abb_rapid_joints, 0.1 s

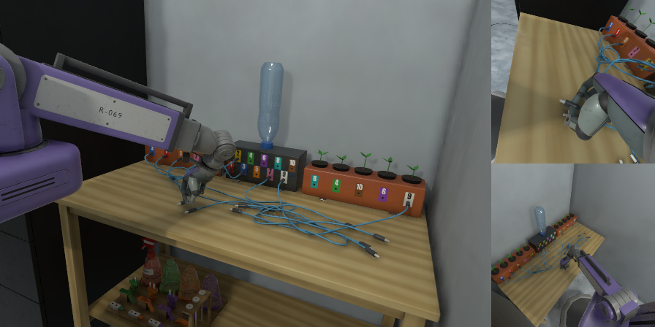R joints 32 70 34 32 -82 -85, 459 -142 25, -29 9 -95, 63 77 -12, 0, tips 17 37 105, 19 56 103, 7 33 70, -8 28 64, -17 31 56. Torso joints 705. Base. Camera -319 -630 444, 89 35 -30, 38 -92 5
MoveAbsJ [32.1,69.5,33.7,32.4,-81.9,-84.8], vmax, fine, tool0;
g_MoveTo 0.0;
Set_thumb [17.3,37.0,104.8];
Set_index [19.2,56.4,102.8];
Set_middle [6.8,32.5,70.0];
Set_ring [-7.9,28.3,64.4];
Set_little [-16.9,31.1,56.1];
Set_torso [705.5];
Set_base [0.0,0.0,0.0];

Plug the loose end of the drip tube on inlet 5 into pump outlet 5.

MoveAbsJ [34.3,70.2,29.0,35.9,-73.6,-71.3], vmax, fine, tool0;
Set_thumb [21.3,62.9,82.7];
Set_index [25.3,33.4,82.7];
Set_middle [6.8,32.7,70.0];
Set_ring [-8.0,28.4,63.0];
Set_little [-16.4,31.3,56.7];
Set_base [0.0,-0.1,0.0];
